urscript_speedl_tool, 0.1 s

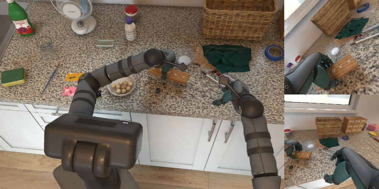R 221 858 546, -44 85 30, 61 4 79, 33, tips 15 13 125, 16 77 125, 6 44 73, -10 40 65, -22 39 59. L 50 964 738, -1 100 0, -41 0 -91, 45, tips 15 -16 125, 21 -76 126, 5 -77 125, -12 -77 122, -28 -72 109. Camera 1015, -5 84 55, 100 6 0

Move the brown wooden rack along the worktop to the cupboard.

speedl(in_tool([-0.065, 0.161, 0.127, 0.13, 0.54, -0.24]), a=5) # right
rq_move(143) # right
set_thumb([0.000, 0.000, 0.000]) # right
set_index([0.000, 0.000, 0.000]) # right
set_middle([0.000, 0.000, 0.000]) # right
set_ring([0.000, 0.000, 0.000]) # right
set_little([0.000, 0.000, 0.000]) # right
speedl(in_tool([0.226, 0.045, 0.002, 0.00, 0.06, 0.39]), a=5) # left
rq_move(174) # left
set_thumb([0.000, 0.000, 0.000]) # left
set_index([0.000, 0.000, 0.000]) # left
set_middle([0.000, 0.000, 0.000]) # left
set_ring([0.000, 0.000, 0.000]) # left
set_little([0.000, 0.000, 0.000]) # left
